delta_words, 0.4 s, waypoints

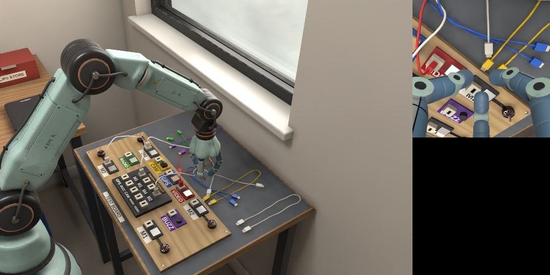R -4 835 900, -2 100 -3, 71 -1 -71, 21, tips 0 -19 146, 16 9 147, -16 9 146. Base. Camera 934, 0 61 79, 100 0 0

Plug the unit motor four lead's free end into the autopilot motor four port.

R right 18 down 54 away 4 tipnear 3 cw 16 tipleft 1t500499500i501500500m500500500 B500500500
